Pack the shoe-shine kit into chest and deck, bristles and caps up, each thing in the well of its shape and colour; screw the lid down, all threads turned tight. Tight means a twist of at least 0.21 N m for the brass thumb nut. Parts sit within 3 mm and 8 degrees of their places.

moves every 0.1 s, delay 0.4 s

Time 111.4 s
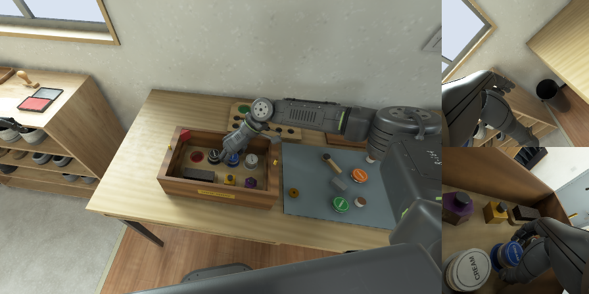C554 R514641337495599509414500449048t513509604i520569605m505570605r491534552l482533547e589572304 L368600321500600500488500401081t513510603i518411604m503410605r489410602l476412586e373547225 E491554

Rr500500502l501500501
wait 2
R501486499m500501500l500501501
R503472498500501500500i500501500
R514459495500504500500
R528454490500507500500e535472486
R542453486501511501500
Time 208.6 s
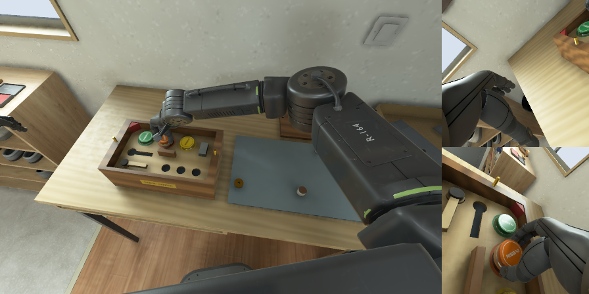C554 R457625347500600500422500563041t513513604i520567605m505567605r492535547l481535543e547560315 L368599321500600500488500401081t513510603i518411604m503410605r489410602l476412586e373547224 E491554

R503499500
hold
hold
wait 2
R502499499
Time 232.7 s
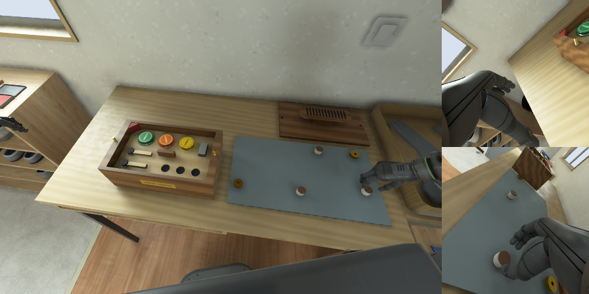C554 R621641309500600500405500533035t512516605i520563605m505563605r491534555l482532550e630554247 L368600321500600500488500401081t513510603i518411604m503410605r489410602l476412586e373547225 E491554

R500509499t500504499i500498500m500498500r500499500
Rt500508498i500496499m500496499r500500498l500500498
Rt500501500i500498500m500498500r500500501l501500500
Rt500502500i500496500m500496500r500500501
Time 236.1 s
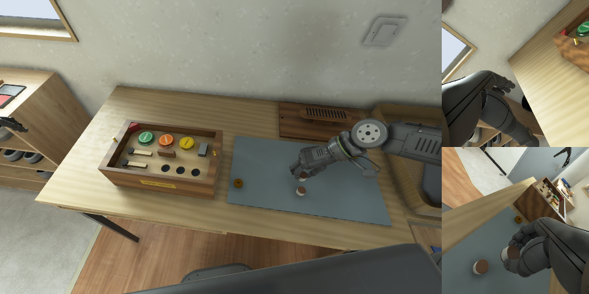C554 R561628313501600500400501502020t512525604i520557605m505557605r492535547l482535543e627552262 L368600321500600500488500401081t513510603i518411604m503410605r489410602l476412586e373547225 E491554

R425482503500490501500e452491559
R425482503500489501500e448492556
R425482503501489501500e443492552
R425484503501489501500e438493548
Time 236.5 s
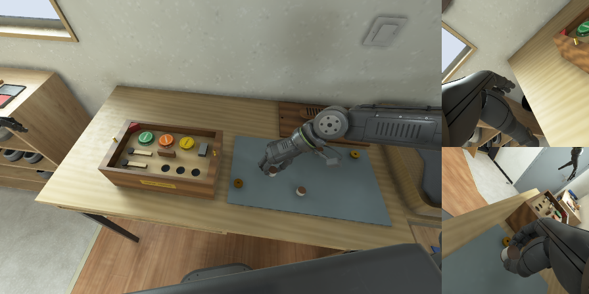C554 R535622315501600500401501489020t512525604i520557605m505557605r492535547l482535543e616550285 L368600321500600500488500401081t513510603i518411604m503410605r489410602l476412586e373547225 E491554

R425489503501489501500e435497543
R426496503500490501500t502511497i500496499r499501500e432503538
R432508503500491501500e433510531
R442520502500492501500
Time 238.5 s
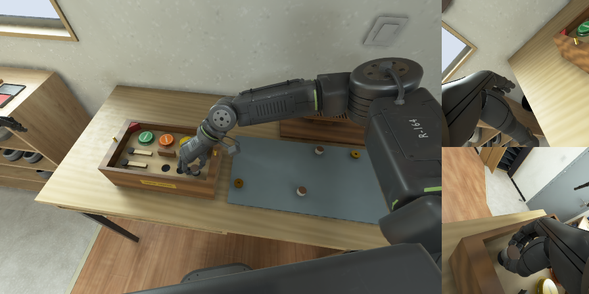C554 R484626318500600500407500464020t513525604i520557605m506557605r491536547l482535543e573555314 L368599321500600500488500401081t513510603i518411604m503410605r489410602l476412586e373547225 E491554

R501500499500500499500
R502502500500500498500
R502504500
R502506500
R501507500t500511496
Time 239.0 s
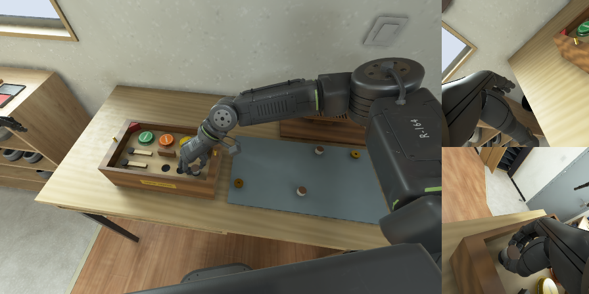C554 R485625318500600500407500464020t513525604i520557605m506557605r491536547l482535543e573555314 L368599321500600500488500401081t513510603i518411604m503410605r489410602l476412586e373547225 E491554

R501507499
R501506499
hold
hold
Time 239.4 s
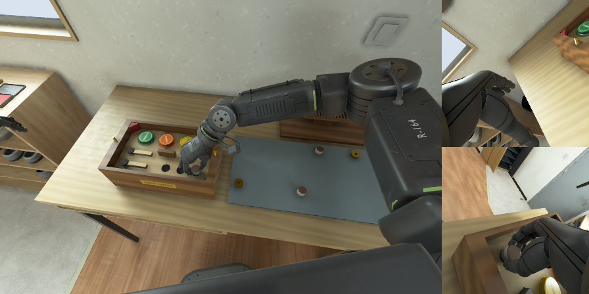C554 R485627318502600500407502464020t513525604i520558605m506557605r491536547l482535543e572555314 L368599321500600500488500401081t513510603i518411604m503410605r489410602l476412586e373547225 E491554

hold
hold
Rt500505499i500498500m500497500
Rt501500500i500500501m500499500
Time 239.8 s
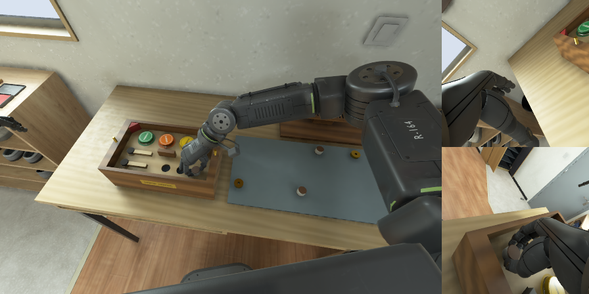C554 R485629318502600500407502464020t513526604i520558605m506558605r491536547l482535543e572556314 L368599321500600500488500401081t513510603i518411604m503410605r489410602l476412586e373547225 E491554

Rt500499500i500501500m500501500
Rt500498500i500502500m500502500
Rt500498500m500502500
Rt500497500i500503500m500503500
Rt500496500r500500501l500500501
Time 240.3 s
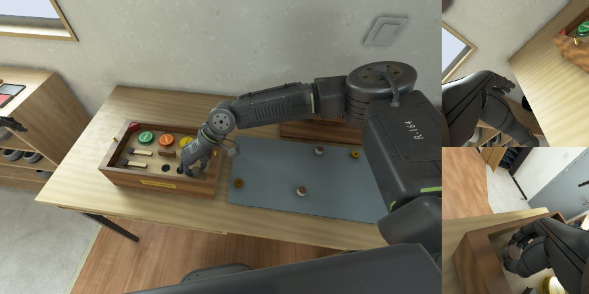C554 R485629318502600500407502464022t513524604i520559606m506559605r491536547l482535543e572556314 L368599321500600500488500401081t513510603i518411604m503410605r489410602l476412586e373547225 E491554

Rt500495501l501498502
Rr500498505l501498503
Rt500497501r500499503l501498505
Rt500498500r501498504
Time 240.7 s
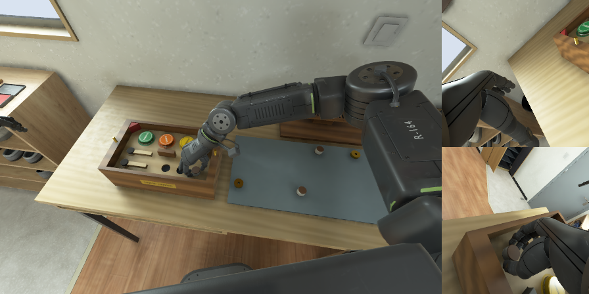C554 R485629318502600500407502464028t513521604i520562606m506562605r491536547l482535543e572556314 L368599321500600500488500401081t513510603i518411604m503410605r489410602l476412586e373547225 E491554

Rr500499503
hold
Rr500500502l500500501
Rl500500501
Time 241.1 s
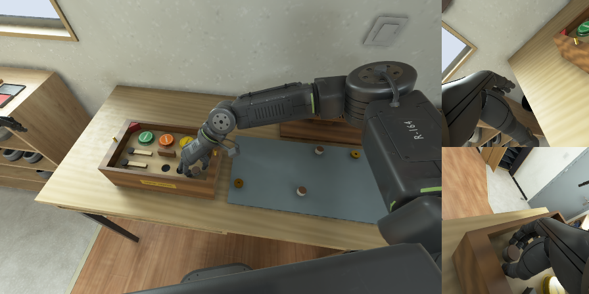C554 R485629318502600500407502464032t512517605i520562606m506562605r491534551l482533547e572556314 L368599321500600500488500401081t513510603i518411604m503410605r489410602l476412586e373547225 E491554

Rr500500502l500500501
hold
R501492499
R501479499e501485501
R507467501500502500500t500499500i499501500m500501500
R517460504500505500500
R533461508500509500500
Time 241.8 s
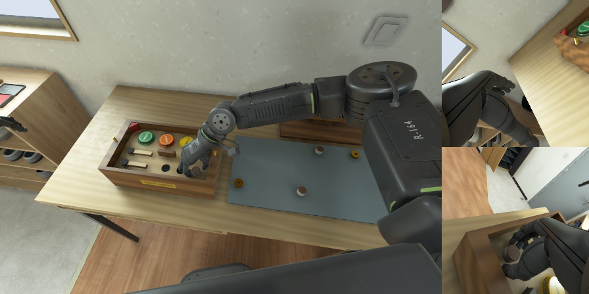C554 R485629318502600500407502464033t512516605i520562606m506562605r492533555l482533550e572556314 L368599321500600500488500401081t513510603i518411604m503410605r489410602l476412586e373547225 E491554

R549466513500513500500
R563476517500517500500e558484475
R571486519500519500500e561490469
R574498519499520500500e559497465
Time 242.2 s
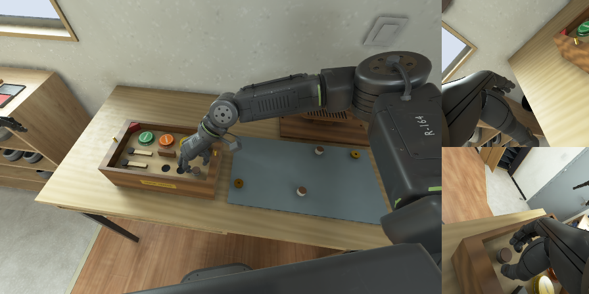C554 R488620319502600500406502467035t512516605i520563606m506563605r492533556l482533550e578549313 L368600321500600500488500401081t513510603i518411604m503410605r489410602l476412586e374547225 E491554

R575509519499520500500e556504462
R575517520500520500500e549509462
R574521520500520500500e544511461
R574523520500520500500e538510463
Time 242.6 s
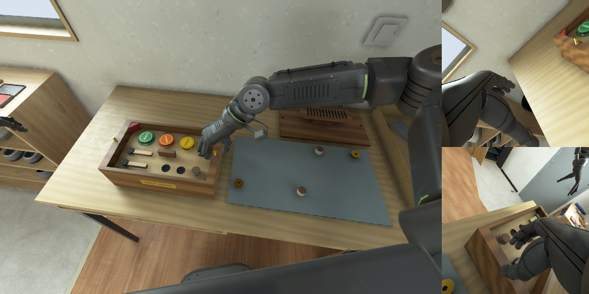C554 R503613323502600500402502481035t512516605i519563606m506563605r492533556l482533550e591545307 L368599321500600500488500401081t513510603i518411604m503410605r489410602l476412586e373547225 E491554

R574524519500520500500
R574523519500520500500
R574523520500520499500
R574523520500520499500
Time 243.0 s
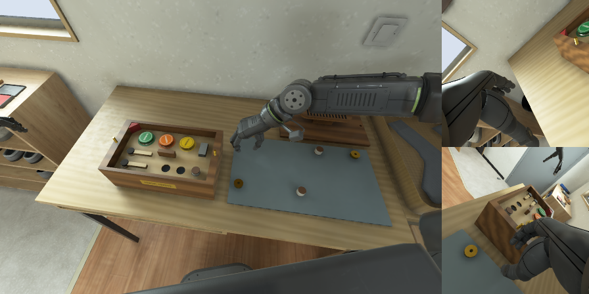C554 R528617331501600500400501505035t512516605i519563606m506563605r492533556l482533550e610548292 L368600321500600500488500401081t513510603i518411604m503410605r489410602l476412586e373547225 E491554

R573524520500519499500
R573523520501520500500
R573523519501520500500e509505484
R573523519501520500500
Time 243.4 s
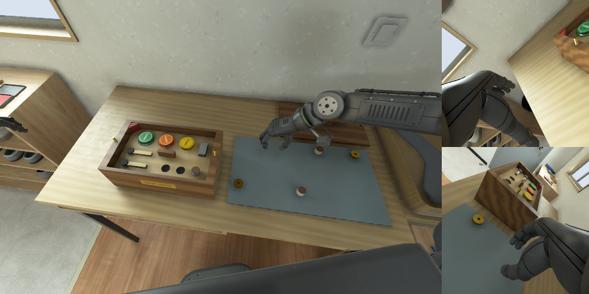C554 R550624337500600499403500526035t512516605i519563606m506563605r492533556l482533550e619552281 L368599321500600500488500401081t513510603i518411604m503410605r489410602l476412586e373547225 E491554

R571523519501519499500
R563522517501517499500
R551520514501514499500
R535516509501510499500
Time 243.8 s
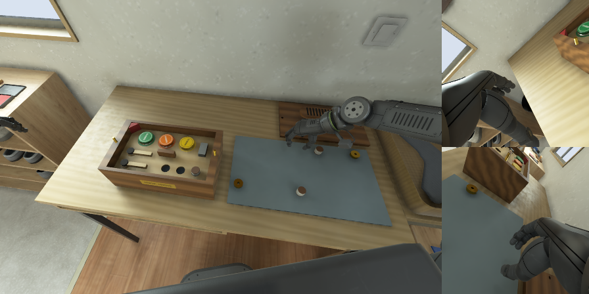C554 R569631342500600499410500543035t512516605i519563606m506563605r492533556l482533550e622554276 L368600321500600500488500401081t513510603i518411604m503410605r489410602l476412586e373547225 E491554

hold
hold
R503501500
R501500499500500500500
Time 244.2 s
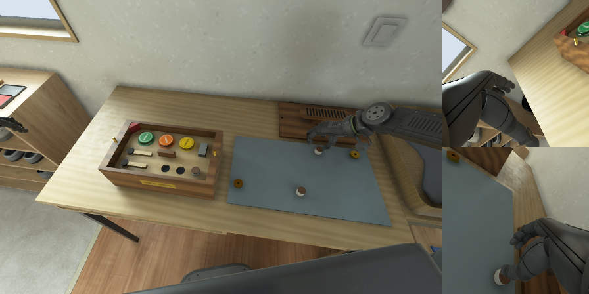C554 R589638348500600499419500559035t512516605i519563606m506563605r492533556l482533550e622556274 L368600321500600500488500401081t513510603i518411604m503410605r489410602l476412586e373547225 E491554

hold
hold
hold
R500505500
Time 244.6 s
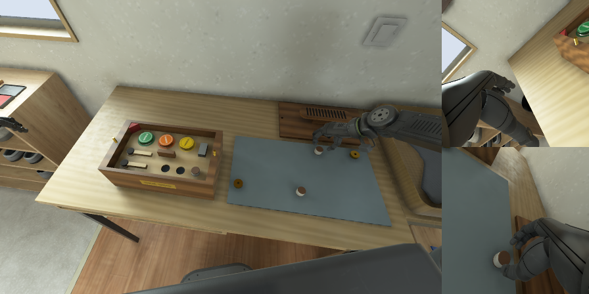C554 R594641349500600500422500563035t512516605i519563606m506563605r492533556l482533550e622557275 L368600321500600500488500401081t513510603i518411604m503410605r489410602l476412586e373547225 E491554

R500511500t500503500i500496500m500497500
R500517499t501504499i500497499m500498499
R500520499t501509499i500495499m500496499r500501498l500500499
R501515499t500501500i500499500m500499500r500501500l501500500
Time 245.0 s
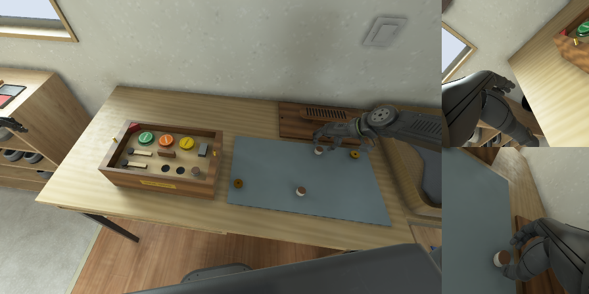C554 R594641349500600500422500563035t512516605i519563606m506563605r492533556l482533550e622557275 L368600321500600500488500401081t513510603i518411604m503410605r489410602l476412586e373547225 E491554

R500509499t500503500i500497500m500498500r500500499
Rt500498501i500500501r500500501l500500501
Rt500503500i500499500
Rt500501500i500498500m500499500
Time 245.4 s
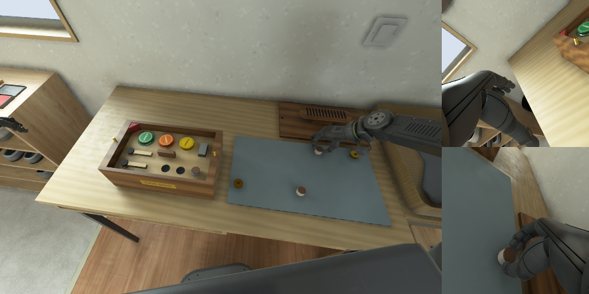C554 R594647349500600500422500563025t513522604i519559605m506560605r492534555l482533549e620560277 L368600321500600500488500401081t513510603i518411604m503410605r489410602l476412586e373547225 E491554

Rt500505500i500494500m500496501
hold
Rt500499500i500500499m500495500
Rt500503499i500497499m500499499
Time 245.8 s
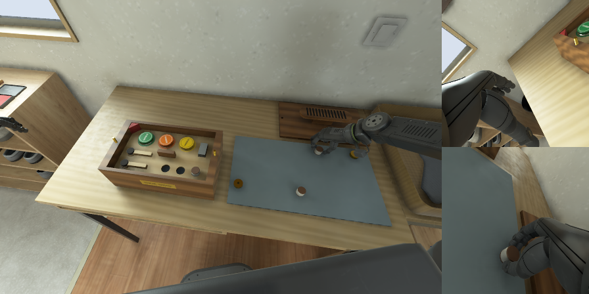C554 R594647349500600500422500563025t513522604i519558606m506559605r492534555l482533550e620561277 L368600321500600500488500401081t513510603i518411604m503410605r489410602l476412586e373547225 E491554

Rt501509497i500495498m500498498r500500498l501500499
Rt501513497i499494499m500498498l501500498
Rt501510498i499495499r500500497
Rt501508498l501500498
Rm499496499r500500498l501500498
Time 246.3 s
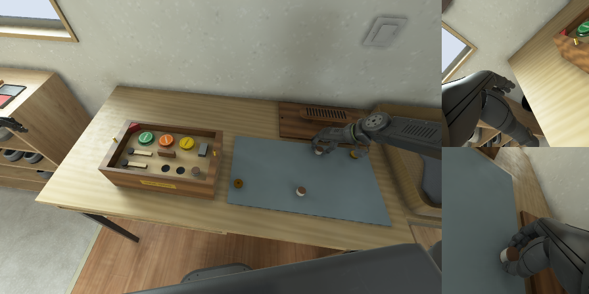C554 R594647349500600500422500563022t513521605i520556605m506555606r492534555l482533550e620561277 L368600321500600500488500401081t513510603i518411604m503410605r489410602l476412586e373547225 E491554

Rt501508498r500500498
Rr500500498l500500498
Rt501509498i499494498r500500498l500500498
Rr500500498
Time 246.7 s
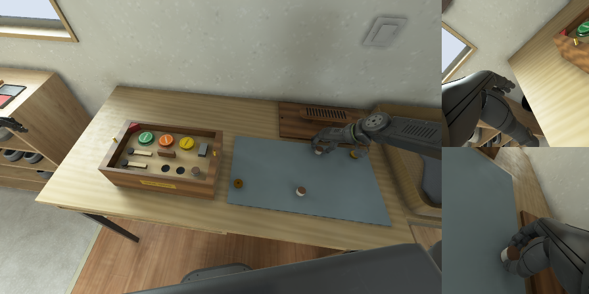C554 R594647349500600500422500563020t512523604i520556606m506556605r492534553l483533548e620561277 L368600321500600500488500401081t513510603i518411604m503410605r489410602l476412586e373547225 E491554

Rr500500498l500500498
hold
Rt502510498r500501498l500501499
R499499499l500501499
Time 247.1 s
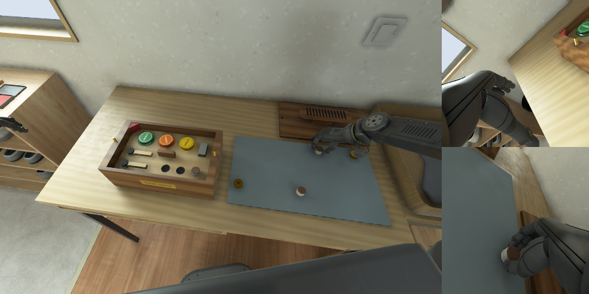C554 R594647349500600500422500563020t512523604i520555605m505556605r492534550l483533546e620561277 L368600321500600500488500401081t513510603i518411604m503410605r489410602l476412586e373547225 E491554

Rt502511497
Rt501511497i499493499r499501499l500501499
hold
hold
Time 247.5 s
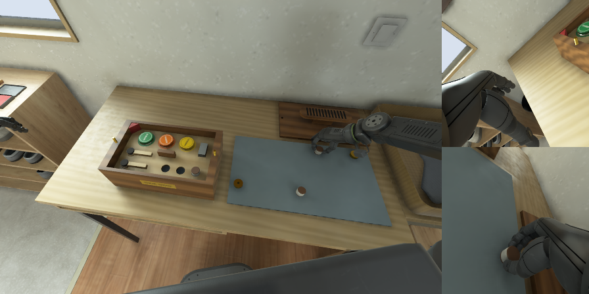C554 R594647349500600500422500563020t513523604i520555605m505556605r492534548l482534544e620561277 L368600321500600500488500401081t513510603i518411604m503410605r489410602l476412586e373547225 E491554

R495489498t501511497i499492498m500496499r500501499l500501500
R488479496
R472471492e507481492
R456469487e505481496
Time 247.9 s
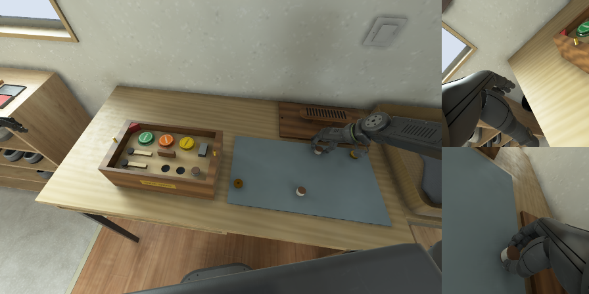C554 R594647349500600500422500563020t513524604i520556606m505556605r491535547l482534543e620561277 L368600321500600500488500401081t513510603i518411604m503410605r489410602l476412586e373547225 E491554

R442469484
R434471482
R430472481
R429472481
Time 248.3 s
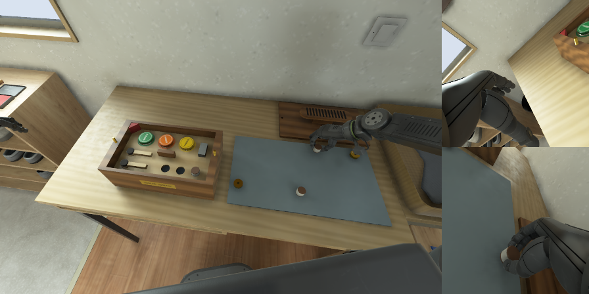C554 R589642348500600500422500563020t512524604i520555606m505556605r491536547l482535543e621558275 L368600321500600500488500401081t513510603i518411604m503410605r489410602l476412586e373547225 E491554

R428472481
R429473481
R429473481
R429473481
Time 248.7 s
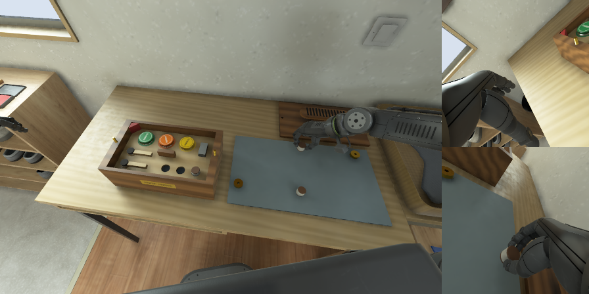C554 R570633343501600500422501563020t512524604i520555606m505556605r491536547l482535543e622552275 L368600321500600500488500401081t513510603i518411604m503410605r489410602l476412586e373547225 E491554

R429473481
R429473481
R430473481
R429473481
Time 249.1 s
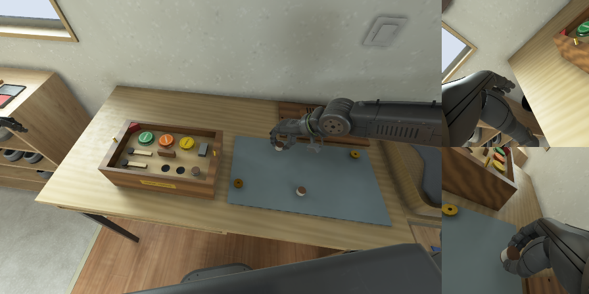C554 R548625338501600500422501563020t512524604i520555606m505556605r491536547l482535543e619550281 L368600321500600500488500401081t513510603i518411604m503410605r489410602l476412586e373547225 E491554

R430474481e454493541
R429476480
R428483480
R427493480
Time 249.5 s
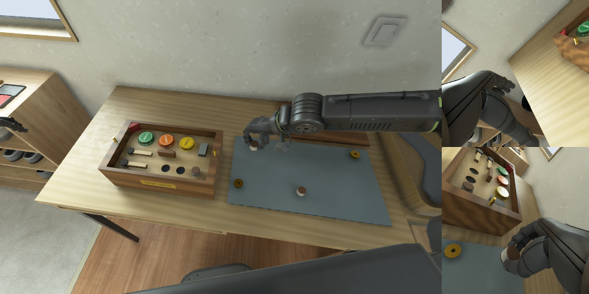C554 R526616333501600500422501563020t512524604i520555606m505556605r491536547l482535543e612548291 L368600321500600500488500401081t513510603i518411604m503410605r489410602l476412586e373547225 E491554

R428507480e432512534 Le501499502
R431519480e431520528
R435528482e433524522
R442534483e438528515
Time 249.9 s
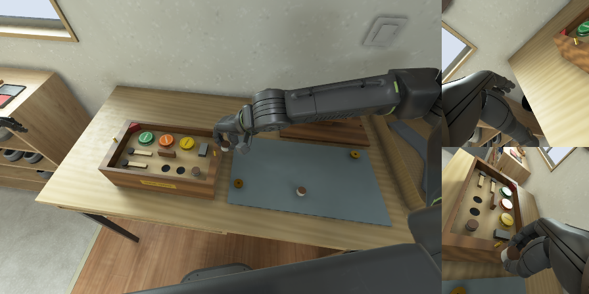C554 R501610327501600500422501563020t512524604i520555606m505556605r491536547l482535543e592547307 L368600321500600500488500401081t513510603i518411604m503410605r489410602l476412586e373547225 E491554

R456536487
R471533491
R485524495
hold
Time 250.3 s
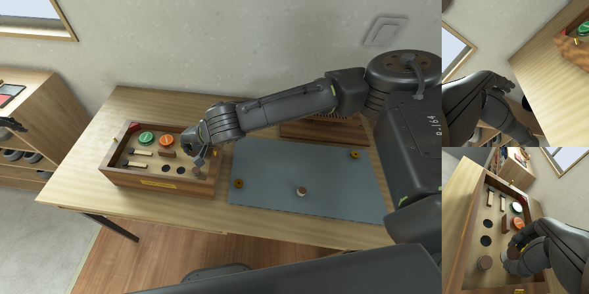C554 R480616321501600499422501563020t512524604i520555606m505556605r491536547l482535543e571553315 L368599321500600500488500401081t513510603i518411604m503410605r489410602l476412586e373547225 E491554

hold
hold
hold
hold
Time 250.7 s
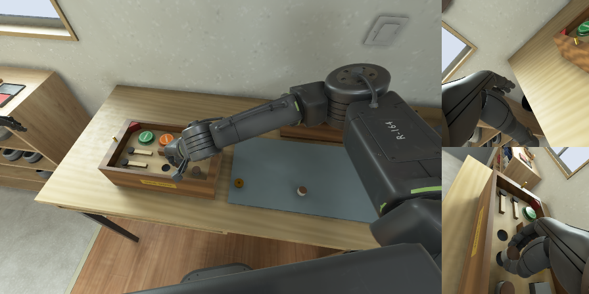C554 R473624319500600500422501563020t512524604i520555606m505556605r491536547l482535543e564558315 L368599321500600500488500401081t513510603i518411604m503410605r489410602l476412586e374547225 E491554

hold
hold
R503499499
hold
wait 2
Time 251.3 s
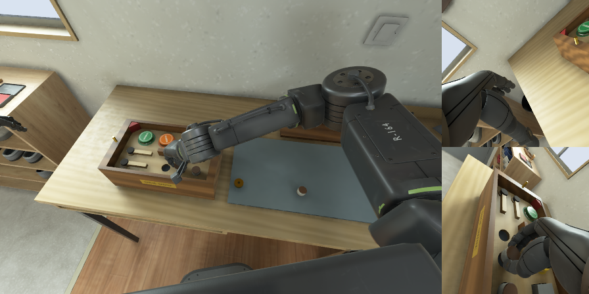C554 R472625319500600500422500563020t512524604i520555606m505556605r491536547l482535543e563560315 L368599321500600500488500401081t513510603i518411604m503410605r489410602l476412586e373547225 E491554

hold
R502501499500500501500
R503503499499501502500
R503505499498500503500
R503507500
R502507500499500502500
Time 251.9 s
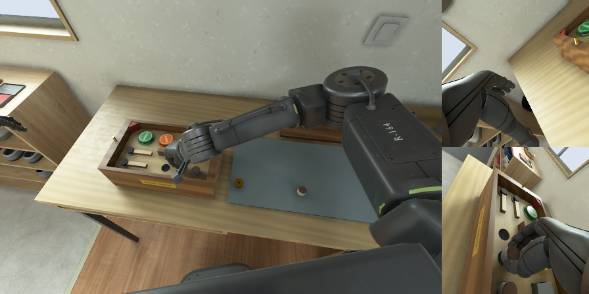C554 R472625319500600500422500563020t512524604i520555606m505556605r491536547l482535543e563560315 L368599321500600500488500401081t513510603i518411604m503410605r489410602l476412586e373547225 E491554

R501507499
R501506499
hold
hold
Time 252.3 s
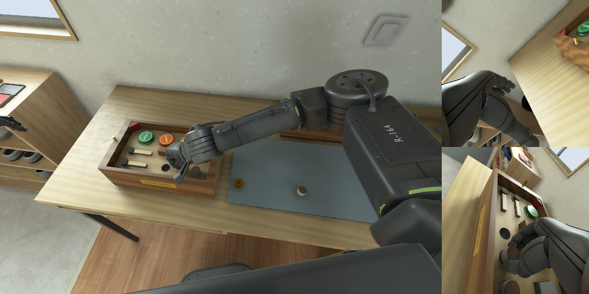C554 R473627319498600498422499563020t512524604i520555606m505556605r491536547l482535543e565561315 L368599321500600500488500401081t513510603i518411604m503410605r489410602l476412586e373547225 E491554

Ri498491497m501496498
hold
hold
Rt501505499i500495499m500498500
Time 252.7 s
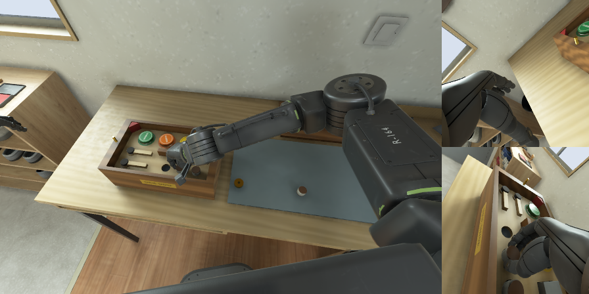C554 R473628319497600498422499563019t512524604i520556606m505556605r491536547l482535543e565563315 L368599321500600500488500401081t513510603i518411604m503410605r489410602l476412586e374547225 E491554

Rt500501500i501500500m499500500
Rt500499500i500501500m499501500
Rt500498500i500502500m500502500
Rt500498500i499502500m500502500
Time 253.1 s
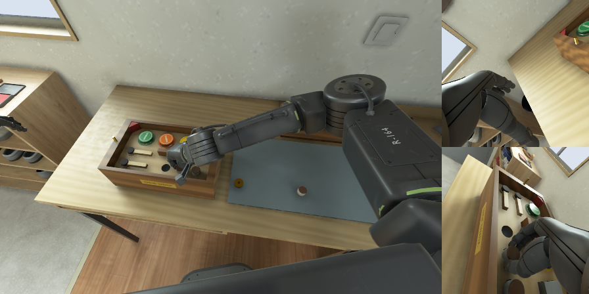C554 R473628319497600498422499563020t512524604i519555606m506556605r491536547l482535543e565563315 L368599321500600500488500401081t513510603i518411604m503410605r489410602l476412586e373547225 E491554

Rt500497500i500503500m500503500
Rt500495500i500506500m500505500r500499503l500498502
Ri500504500m500503500l500499502
Rr500498506l501498505
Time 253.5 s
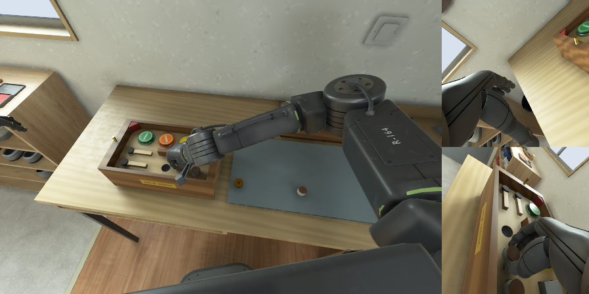C554 R473628319497600498422499563024t512522604i520558606m505558605r491536547l482535543e565563315 L368599321500600500488500401081t513510603i518411604m503410605r489410602l476412586e373547225 E491554

Rr500500504l501499503
Rr500500502
Rr500500502l500500501
Rl500500501
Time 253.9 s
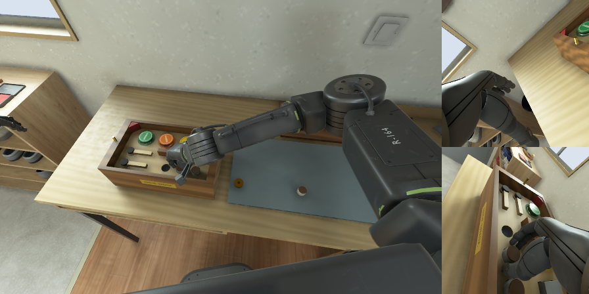C554 R473629319497600498422499563033t512517604i520563606m505562605r492535550l482534545e565563315 L368599321500600500488500401081t513510603i518411604m503410605r489410602l476412586e373546225 E491554

hold
Rr500500502l500500501
Rl500500501
Rl500500501
R501492499l500500501
R501479499
R511470498500497500500t501499500m500501500
R528469496500493500500e529471498
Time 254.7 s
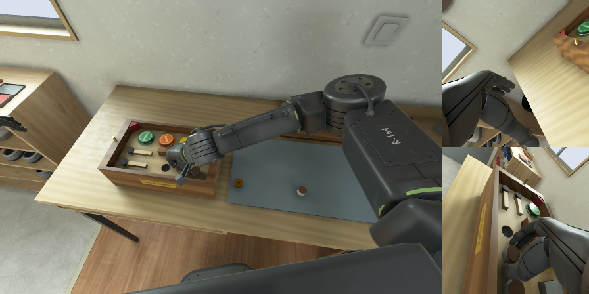C554 R473628319497600498422499563033t512517604i519563606m505562605r492534555l482533549e565563315 L368599321500600500488500401081t513510603i518411604m503410605r489410602l476412586e373547225 E491554

R547474495500488499500
R560480493500485499500
R568487492500483499500
R571493491500482500500
